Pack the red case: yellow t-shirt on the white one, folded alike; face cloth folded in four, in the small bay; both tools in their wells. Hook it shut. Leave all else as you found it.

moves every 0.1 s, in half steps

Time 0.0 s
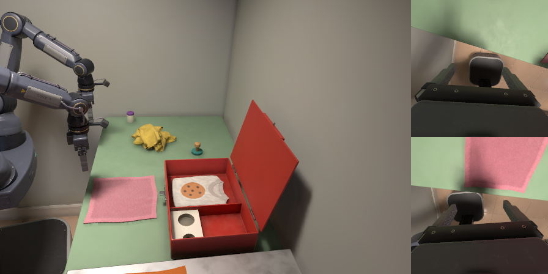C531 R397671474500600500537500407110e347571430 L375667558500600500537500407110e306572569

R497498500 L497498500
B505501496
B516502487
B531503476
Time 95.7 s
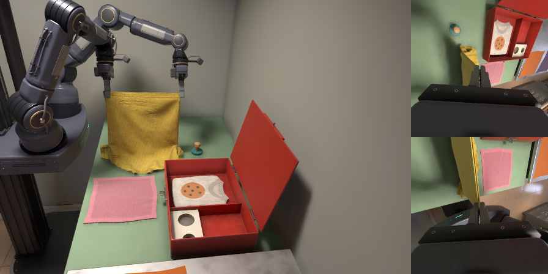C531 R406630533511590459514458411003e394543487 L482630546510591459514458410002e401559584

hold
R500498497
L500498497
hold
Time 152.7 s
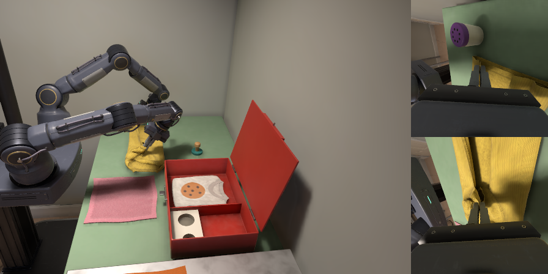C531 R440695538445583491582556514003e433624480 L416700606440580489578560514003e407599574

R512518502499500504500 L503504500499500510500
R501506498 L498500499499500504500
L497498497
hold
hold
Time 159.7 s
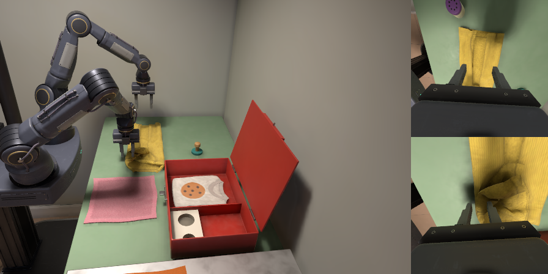C531 R423700526500600499599500517035e422591466 L431668592500600500599500517060e371565566

R500526497
R498510499
hold
hold
hold
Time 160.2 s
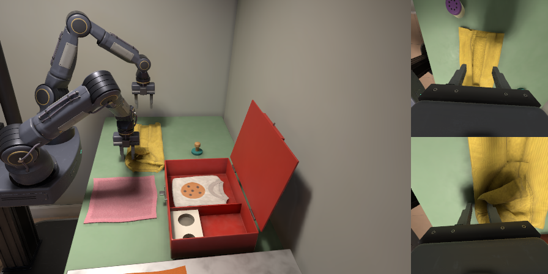C531 R423702526500600500599500517035e423593467 L431668592500600500599500517060e371565566

R498500499500500500495
R501500498
R503498500500500500490
R506498500
R504498501501500498488
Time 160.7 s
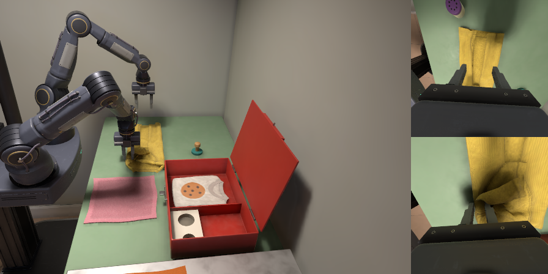C531 R424702526500600500599500517021e423593467 L431668592500600500599500517060e371565566

R503500500
R503498500500500500495
R506498500
R506500500500500500495
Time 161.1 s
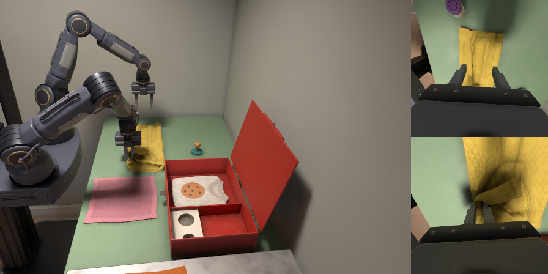C531 R426702527500600500599500517011e423593467 L431668592500600500599500517060e371565566

R503500500
R503498500500500500497
R503498500
R503500500
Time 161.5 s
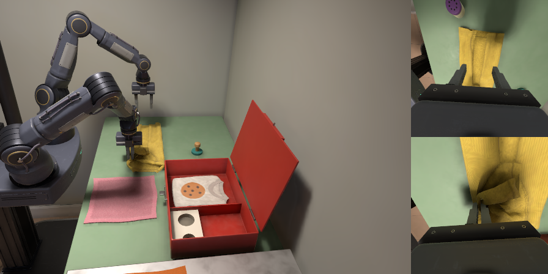C531 R427702527500600500599500517006e423594466 L431668592500600500599500517060e371565566

hold
hold
R500498497501500498495
hold
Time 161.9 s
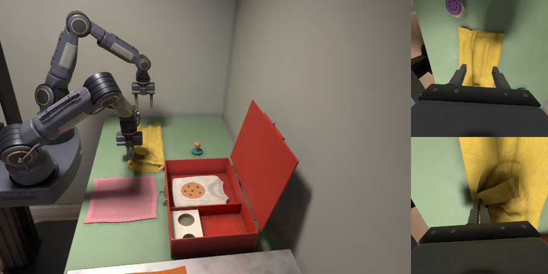C531 R427702527500600500599500517004e423594466 L431668592500600500599500517060e371565566

R498500499500500500500
hold
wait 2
R498498499
R505488497500504500500
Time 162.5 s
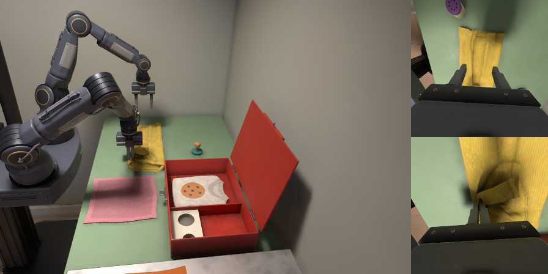C531 R427702527500600500599500517004e423594466 L431668592500600500599500517060e371565566

R510478495500510500500
R512472495500512500500
R511474493500510500500
R507482495500506500500
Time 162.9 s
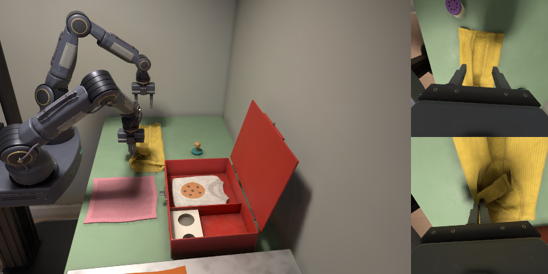C531 R430697526500600500600500510004e422591464 L431668592500600500599500517060e371565566

hold
hold
hold
R492496491501498496500
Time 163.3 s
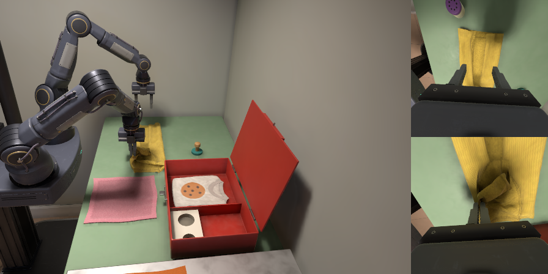C531 R430696526500600500600500509004e422591464 L431668592500600500599500517060e371565566

R486490483502494488500
R483486480503492487500
R482486482502492488500
R483488480502492488500
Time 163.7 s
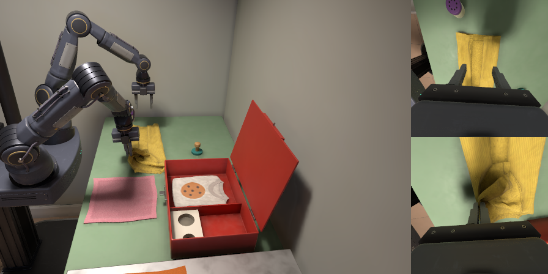C531 R426694522509600502598490515004e418585462 L431668592500600500599500517060e371565566

R481488479500494487500
R478492479502494488500
R474496481502492488500
R473498479502492488500
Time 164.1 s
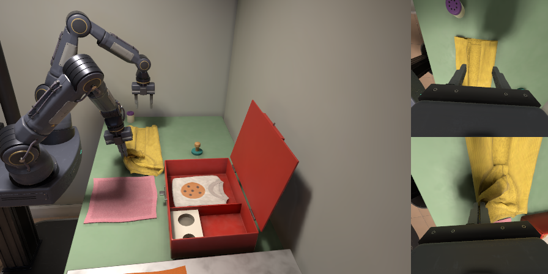C531 R422693518518598504596482520004e412580461 L431668592500600500599500517060e371565566

R470500480501492490500
R470500480502492491500
R474498481503492490500
R485498487
